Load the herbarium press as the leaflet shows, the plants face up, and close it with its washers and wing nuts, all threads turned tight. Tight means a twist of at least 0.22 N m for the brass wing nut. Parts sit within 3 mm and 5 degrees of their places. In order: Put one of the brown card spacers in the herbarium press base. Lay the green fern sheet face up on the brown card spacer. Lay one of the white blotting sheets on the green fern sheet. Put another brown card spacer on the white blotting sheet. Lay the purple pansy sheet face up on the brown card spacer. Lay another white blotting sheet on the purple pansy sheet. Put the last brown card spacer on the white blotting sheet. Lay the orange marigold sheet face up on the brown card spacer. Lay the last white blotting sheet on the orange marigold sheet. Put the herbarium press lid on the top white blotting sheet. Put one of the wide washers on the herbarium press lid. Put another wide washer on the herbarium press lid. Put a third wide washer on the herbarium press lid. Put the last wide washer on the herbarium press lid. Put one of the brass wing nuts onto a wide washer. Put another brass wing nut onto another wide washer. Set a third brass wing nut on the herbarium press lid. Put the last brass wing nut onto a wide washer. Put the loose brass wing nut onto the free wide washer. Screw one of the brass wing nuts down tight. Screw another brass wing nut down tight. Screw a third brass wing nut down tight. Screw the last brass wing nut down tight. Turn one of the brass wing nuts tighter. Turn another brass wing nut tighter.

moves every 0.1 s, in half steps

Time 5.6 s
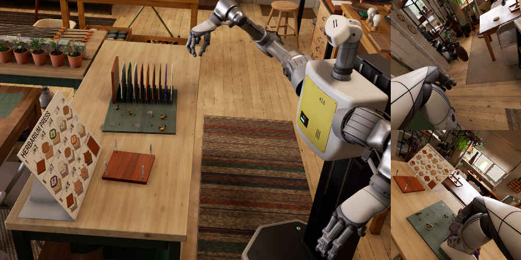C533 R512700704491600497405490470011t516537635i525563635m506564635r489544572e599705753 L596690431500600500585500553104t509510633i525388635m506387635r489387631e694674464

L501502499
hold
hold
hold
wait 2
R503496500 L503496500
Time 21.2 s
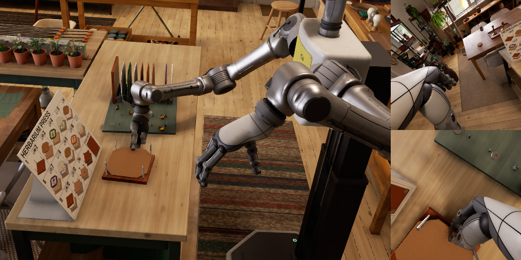C533 R453765612493556417504583556000t517544634i526560636m507560636r488547560e539715671 L527647435500600500596500527104t509510633i525388635m506387635r489387631e629633440

Rt500515494
Rt500515494
Rt500515494
Rt500515494
R503500503t500509497i499495498m499495497
R503500506t500501500i500499500m500499500
R504500510t500499500i500501500m500501500
R504500513500502500500
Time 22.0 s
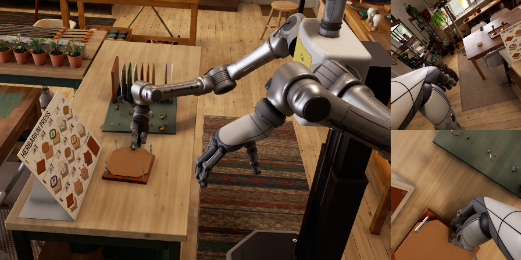C533 R453766613493556418504583556003t517542634i526561636m507561636r488547560e540715672 L527647435500600501596500527104t509510633i525388635m506387635r489387631e629633440

R504500516t500500499i500501500
R505502517500502500500t500500499i500501500m500501500
R505502514t500498500i500503500m500503500
R504502510500502500500i500502499
R501502504
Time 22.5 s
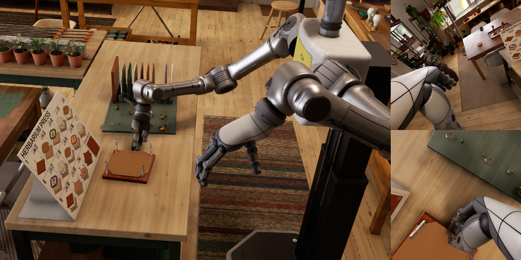C533 R454766616492557418506582556008t517540634i526564636m507564636r488547560e541715674 L527646435500600500596500527104t509510633i525388635m506387635r489387631e629633440

R500502497t500499500m500500499r500498503
R499500490t500499500i500499500m500499499r500499505
R500500486t500499500r500499506
R502500487t500499500i499499500r501499506
R502500493r501498504
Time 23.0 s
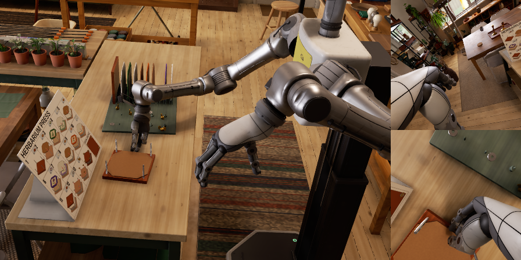C533 R453766614491557418506582556008t517539634i526563635m507563635r489545567e540715672 L527647435500600501596500527104t509510633i525388635m506387635r489387631e629633440

R503498500
R504494507
R502482514r500500501
R502462514
R504452513r500500502
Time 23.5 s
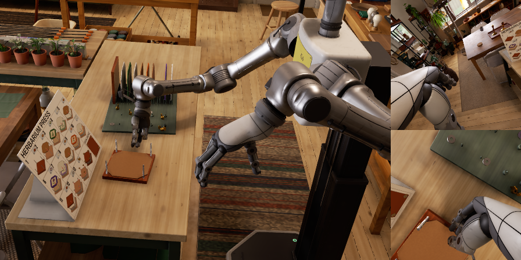C533 R453759615491557418506582556009t517538634i525563635m507563635r489544570e540715674 L527647435500600501596500527104t509510633i525388635m506387635r489387631e629633440

R503458509e488484517
R501472504
hold
hold
hold
hold
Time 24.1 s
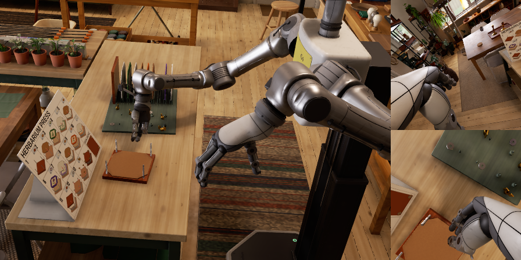C533 R453754616491557418506582556009t517538634i525563635m507563635r489543571e539713677 L527647435500600501596500527104t509510633i525388635m506387635r489387631e629633439

R503500503
R501498504t500499500i500501500
R493480513506492500500
R480458525514482500500
R466434543521470499500
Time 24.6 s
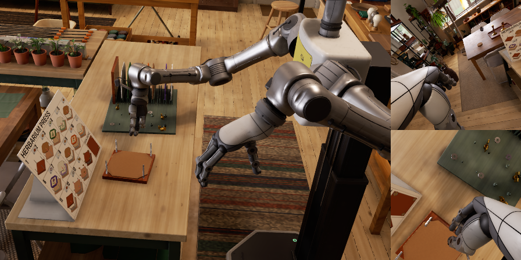C533 R451748620499562422500578562010t516538634i525564635m507563635r489543571e536708677 L527646435500600500596500527104t509510633i525388635m506387635r489387631e629633440

R455416560525460501500
R453412575528456504500
R457420585528456506500
R461430592528456509500
R465438600528456512500
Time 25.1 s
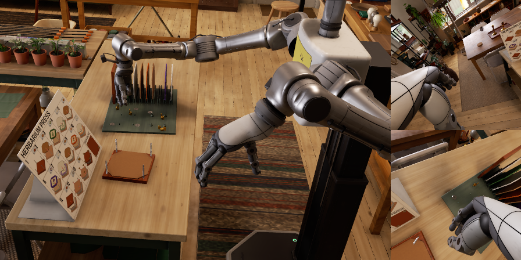C533 R440729640522579443471561574010t516537634i525564635m507563635r489543571e521685680 L527647435500600500596500527104t509510633i525388635m506387635r489387631e629633440

R468446605528456515500
R470454608526458516500e493444537
R473462614525458518500e510454548
R480470616522456520500
R484476617521456522500
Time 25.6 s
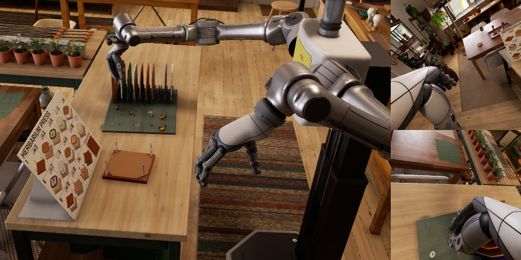C533 R431716675525594477430534563010t516537634i525564635m507563635r489543571e522672692 L527647435500600501596500527104t509510633i525388635m506387635r489387631e629633440

R489482616518456524500
R494490616516456526500
R497494613515456527500
R503500608511456529500e562496574
R509504602509458530500
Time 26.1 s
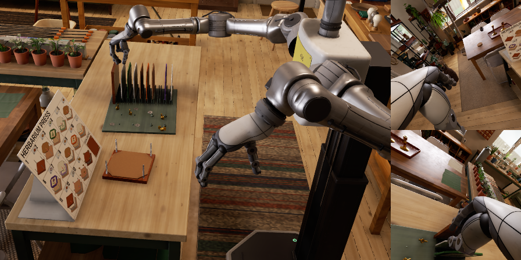C533 R428714706506600498405507531010t516537634i525564635m507563635r489543571e536670712 L527647435500600501596500527104t509510633i525388635m506387635r489387631e629633440

R515510597506458530500
R520514588504458530500
R524516577502464528500
R524520563501472524500
R522530543498484516500
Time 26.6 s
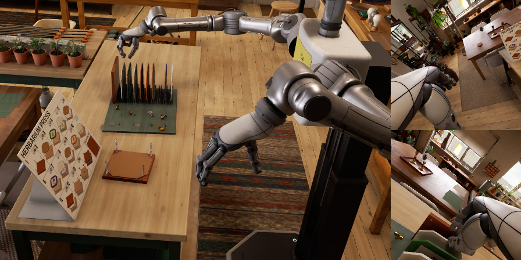C533 R432717727482598501402482498010t516537634i525564635m507563635r489543571e553672726 L527646435500600500596500527104t509510633i525388635m506387635r489387631e629633439

R516538526498494507500
R510536513
R504528504500500503500
R503516500
hold
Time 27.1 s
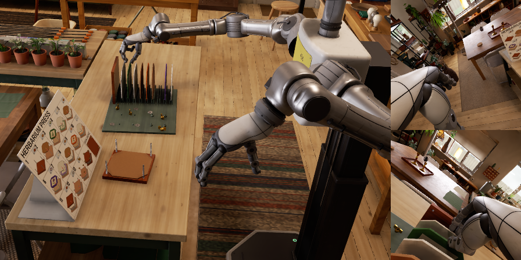C533 R434725730480598500402480497010t516537634i525564635m507563635r489543571e557675727 L527646435500600500596500527104t509510633i525388635m506387635r489387631e629633439

hold
hold
R501506499
R501514499499500499500
R501520499
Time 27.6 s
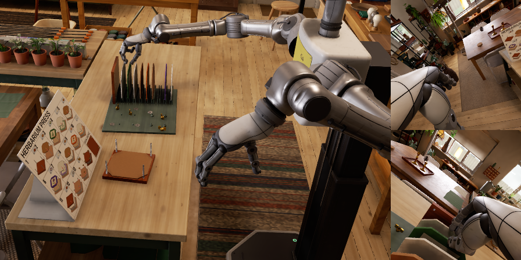C533 R434726729480598500402480497010t516537634i525564635m507563635r489543571e556676727 L527646435500600500596500527104t509510633i525388635m506387635r489387631e629633439

R501524499
R503526500
R503524500
R503520500
R501516501
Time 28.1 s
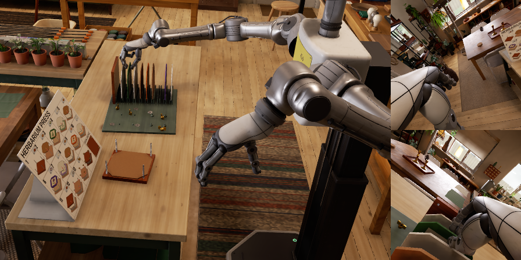C533 R434732729480598499402480497010t516537634i525564635m507563635r489543571e556679725 L527646435500600500596500527104t509510633i525388635m506387635r489387631e629633439

hold
hold
R503500500
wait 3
Rt500502500i500498500m500497500
R503502500t501504500i500496500m500495500
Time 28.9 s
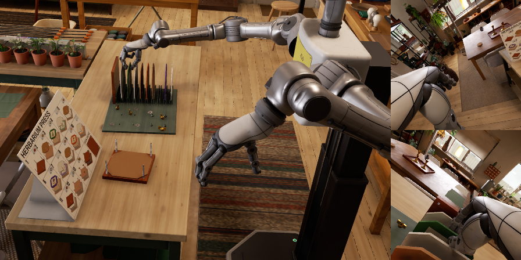C533 R433733729480598499402480497008t517538634i525563635m507562635r489543571e556679725 L527646435500600500596500527104t509510633i525388635m506387635r489387631e629633439

Rm500495500
Rt501504500i500496500m500495500
Rt500499500i500496500m500499500
Ri500496500
Rt500503499i500499500m500497499
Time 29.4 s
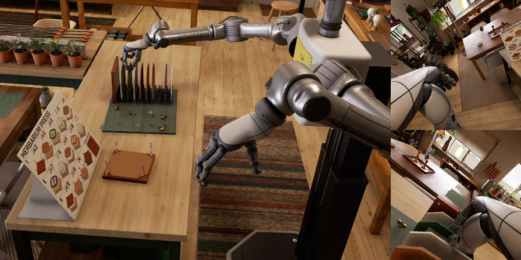C533 R434733729480598499402480497003t517539634i526558636m507558636r489543571e556679725 L527646435500600500596500527104t509510633i525388635m506387635r489387631e629633439

Rt501511497i499498499m499494498r500500498
Rt502517494i499495497m499492496r500500497
Rt502518494i498493497m499491496r500500497
Rt501516494m499491495r500500497
Rt501516494r500500497
R503502500t501516494r500500497
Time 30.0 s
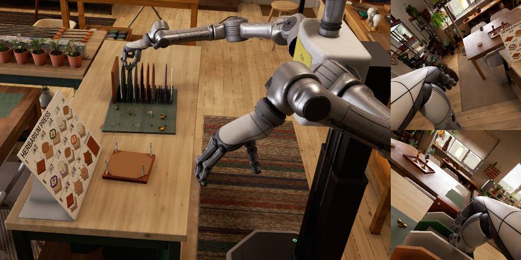C533 R434733729481598499402481497000t517542634i525558635m506557636r489544567e556679725 L527646435500600500596500527104t509510633i525388635m506387635r489387631e629633439

Rt501516494r500500497
R501500501t501516494r500501497
R501496501t501515494r500501497
R503482500t501515494
R503460500t501515494r500501498
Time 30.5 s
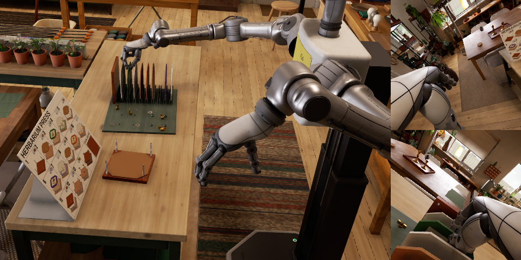C533 R434731729481598499402481497000t517542634i525558635m506557635r489545562e556679726 L527646435500600500596500527104t509510633i525388635m506387635r489387631e629633439

R501436501t501516494
R501414499t500516494r499501499e497452514
R501398499t500515494r499501499e498442516
R503386500t500516495m500492496
R499382499499500499500t500516495
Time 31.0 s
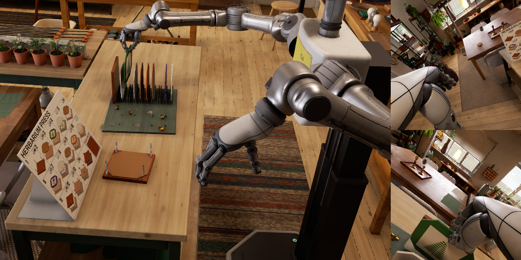C533 R433711729480598500402480497000t517542634i525558635m506556635r489546560e557666730 L527646435500600500596500527104t509510633i525388635m506387635r489387631e629633440

R493382493499502496500t500516494
R482398476499510487500t500516494
R466418452499522476500t500516494
R456446431497534467500t500515494
R460470417495540466500t500515494
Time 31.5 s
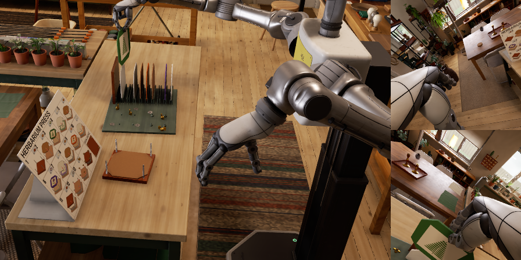C533 R427682720497600499401497513000t517542634i525558635m507557635r488546560e540653720 L527646435500600500596500527104t509510633i525388635m506387635r489387631e629633439

R470490407494542467500t500515494
R478506399492544469500t500515494
R487520394489546469500t500515494
R494534390487544469500t500515494e429484388
R501546385484542471500t499515494e443494397
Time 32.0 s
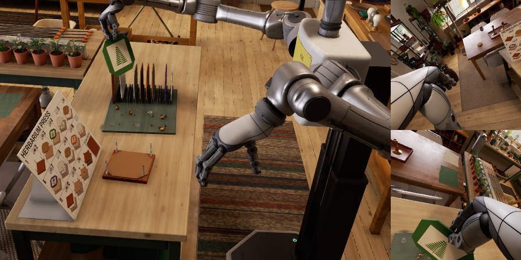C533 R422683695521597487415525547000t517542634i525558635m507556635r488546560e519648694 L527646435500600500596500527104t509510633i525388635m506387635r489387631e629633440

R507554386481542474500t499515495e456506404
R516558389481542477500t499515495
R522560393479540478500t499515495
R528566396478538480500t499516494
R532568398475538482500t499516494
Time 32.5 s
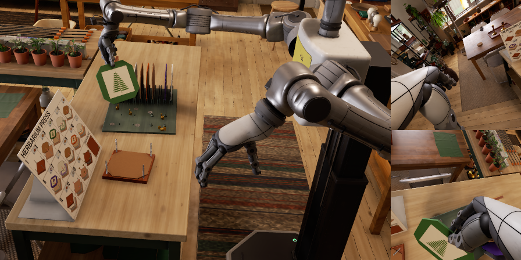C533 R426699659532584456451554568000t517542634i525558635m507556635r488546560e512656677 L527647435500600500596500527104t509510633i525388635m506387635r489387631e629633440

R538570401475538485500t499516494
R543570403473538487500t499516494m499493497e513566502
R548570405469540488500t499516494e521576510
R553572408468542489500t499516494e532588516
R559572414468542492500t499516494
